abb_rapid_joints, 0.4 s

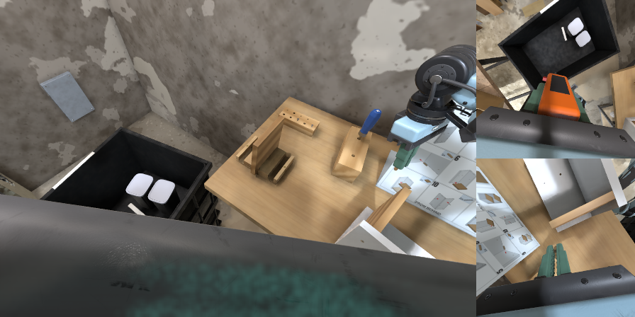R joints 94 50 -87 96 -92 103 9, 444 -321 219, -19 -15 -97, -60 80 -1, 6. L joints 111 99 -73 120 103 -115 53, 249 504 382, 0 1 -100, 49 -87 -1, 42. Torso joints 509. Base. Head 9 53. Camera 97 11 626, 59 9 -80, 15 -99 0
T_ROB_R: MoveAbsJ [93.8,50.1,-87.2,95.8,-92.0,102.8,9.3], vmax, fine, tool0;
T_ROB_R: g_MoveTo 6.1;
T_ROB_L: MoveAbsJ [111.1,99.3,-73.4,120.4,102.6,-115.3,52.8], vmax, fine, tool0;
T_ROB_L: g_MoveTo 41.8;
Set_torso [509.2];
Set_base [0.0,0.0,0.0];
Set_head [8.5,53.2];

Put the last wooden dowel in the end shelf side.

T_ROB_R: MoveAbsJ [91.9,59.9,-85.6,104.9,-88.5,102.1,25.6], vmax, fine, tool0;
T_ROB_R: g_MoveTo 0.0;
T_ROB_L: MoveAbsJ [111.2,99.2,-73.3,120.4,102.7,-115.5,52.9], vmax, fine, tool0;
T_ROB_L: g_MoveTo 31.8;
Set_base [0.2,-0.1,0.0];
